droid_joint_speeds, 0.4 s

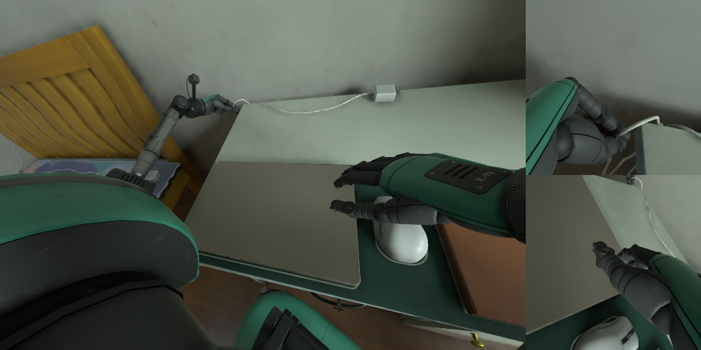R joints 64 26 -43 141 58 -96 21, 370 28 840, 2 7 -100, 45 89 8, 24, tips 69 87 86, 31 122 114, 6 131 120, -20 123 116, -44 104 100. L joints 28 60 13 65 88 -45 22, 620 616 746, 54 -54 -65, -70 -71 1, 0, tips 14 -40 125, 24 -45 124, 7 -50 127, -10 -43 56, -22 -42 51. Torso joints 92. Base. Head 39 35. Camera 216 56 1106, 39 51 -76, 59 -77 -22

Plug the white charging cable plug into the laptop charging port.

[0.00, 0.00, 0.00, 0.00, 0.00, 0.00, 0.00, 0.75, 0.000, 0.000, 0.000, 0.000, 0.000, 0.000, 0.000, 0.000, 0.000, 0.000, 0.000, 0.000, 0.000, 0.000, 0.000, -0.32, 0.38, 0.20, 0.37, -0.13, -0.15, 0.47, 1.00, 0.000, 0.000, 0.000, 0.000, 0.000, 0.000, 0.000, 0.000, 0.000, 0.000, 0.000, 0.000, 0.000, 0.000, 0.000, 0.000, 0.000, 0.000, 0.000, 0.00, 0.00]
